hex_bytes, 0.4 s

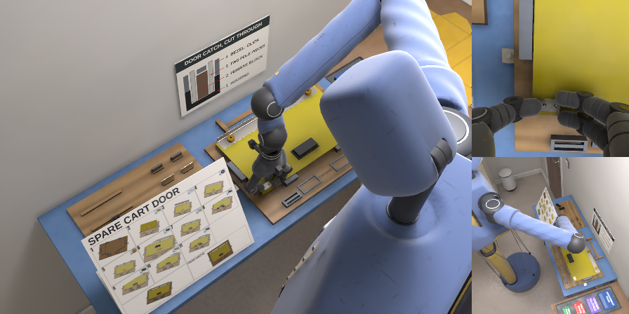R 101 1379 880, -1 100 4, 79 -1 61, 19, tips 0 -23 159, 15 16 158, -15 21 160. Base. Camera 1402, 0 81 58, 100 -1 0

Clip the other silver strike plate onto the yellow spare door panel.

800800800800800800DA58007B382080081480080087A82D800800800
